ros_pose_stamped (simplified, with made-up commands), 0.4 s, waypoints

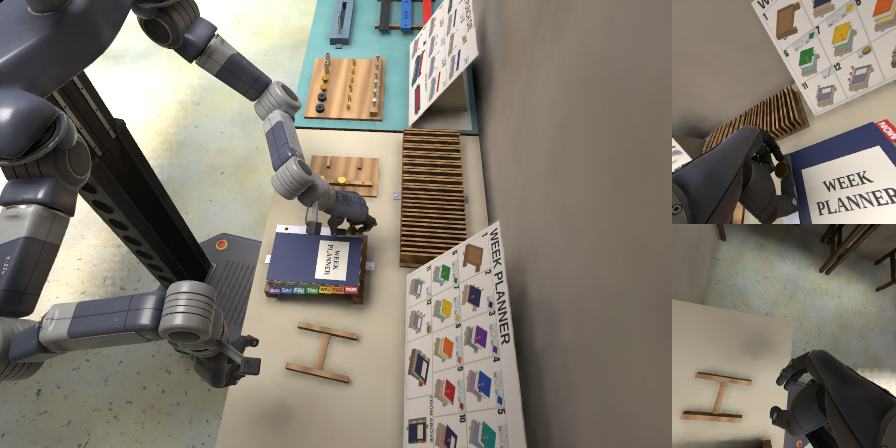R 444 -365 186, 20 54 -82, -28 -77 -57, 29, tips 14 25 124, 23 68 126, 7 69 125, -10 40 66, -22 39 59. L 543 -8 88, 1 -2 -100, -92 -40 0, 14, tips 17 -27 106, 17 -68 108, 6 -44 74, -9 -40 65, -22 -40 59. Base. Camera 694 -528 956, -19 52 -84, 96 28 -5
right_pose: {position: {x: 0.4436, y: -0.3651, z: 0.1863}, orientation: {x: -0.939, y: 0.166, z: -0.052, w: 0.296}}
right_gripper: {position: 0.0290}
right_thumb: {thumb_x: 0.0145, thumb_y: 0.0246, thumb_z: 0.1241}
right_index: {index_x: 0.0234, index_y: 0.0684, index_z: 0.1256}
right_middle: {middle_x: 0.0066, middle_y: 0.0689, middle_z: 0.1254}
right_ring: {ring_x: -0.0098, ring_y: 0.0400, ring_z: 0.0662}
right_little: {little_x: -0.0216, little_y: 0.0391, little_z: 0.0592}
left_pose: {position: {x: 0.5433, y: -0.0083, z: 0.0878}, orientation: {x: 0.838, y: -0.546, z: 0.009, w: 0.004}}
left_gripper: {position: 0.0142}
left_thumb: {thumb_x: 0.0171, thumb_y: -0.0265, thumb_z: 0.1061}
left_index: {index_x: 0.0173, index_y: -0.0677, index_z: 0.1081}
left_middle: {middle_x: 0.0063, middle_y: -0.0436, middle_z: 0.0741}
left_ring: {ring_x: -0.0095, ring_y: -0.0402, ring_z: 0.0654}
left_little: {little_x: -0.0216, little_y: -0.0395, little_z: 0.0587}
base: {forward: 0.0000, left: 0.0000, turn_left: 0.000}

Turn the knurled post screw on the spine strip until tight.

right_pose: {position: {x: 0.4434, y: -0.3654, z: 0.1863}, orientation: {x: -0.939, y: 0.166, z: -0.052, w: 0.296}}
right_gripper: {position: 0.0287}
right_thumb: {thumb_x: 0.0146, thumb_y: 0.0246, thumb_z: 0.1242}
right_middle: {middle_x: 0.0057, middle_y: 0.0684, middle_z: 0.1254}
right_ring: {ring_x: -0.0099, ring_y: 0.0400, ring_z: 0.0656}
right_little: {little_x: -0.0214, little_y: 0.0390, little_z: 0.0592}
left_pose: {position: {x: 0.5414, y: -0.0088, z: 0.0878}, orientation: {x: 0.983, y: -0.181, z: 0.003, w: 0.000}}
left_gripper: {position: 0.0072}
left_thumb: {thumb_x: 0.0171, thumb_y: -0.0295, thumb_z: 0.1066}
left_index: {index_x: 0.0173, index_y: -0.0627, index_z: 0.1071}
left_middle: {middle_x: 0.0063, middle_y: -0.0438, middle_z: 0.0738}
left_ring: {ring_x: -0.0096, ring_y: -0.0393, ring_z: 0.0647}
left_little: {little_x: -0.0206, little_y: -0.0395, little_z: 0.0595}
base: {forward: 0.0000, left: 0.0006, turn_left: 0.000}
